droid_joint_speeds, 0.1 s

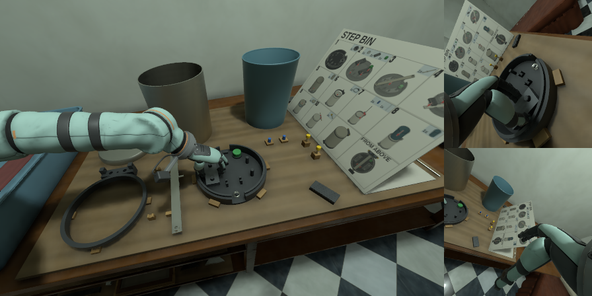R joints 158 87 -79 114 -115 126 -162, 419 -208 1165, 0 0 -100, 100 0 0, 81, tips 13 -10 103, 18 89 104, 3 90 105. L joints 109 81 -90 119 103 -45 8, 536 157 836, 13 7 -99, -43 90 1, 30, tips 11 -16 104, 17 -58 106, 4 -59 105. Torso joints 103. Base. Camera 257 24 1204, 70 24 -67, 25 -96 -9

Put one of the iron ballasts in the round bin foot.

[0.00, 0.00, 0.00, 0.00, 0.00, 0.00, 0.00, 0.00, 0.000, 0.000, 0.000, 0.000, 0.000, 0.000, 0.000, 0.000, 0.000, 0.00, 0.00, 0.00, 0.00, 0.00, 0.00, 0.00, 0.80, -0.030, 0.170, 0.050, 0.000, -0.110, 0.040, 0.000, -0.050, 0.010, 0.000, 0.000, 0.000, 0.00]
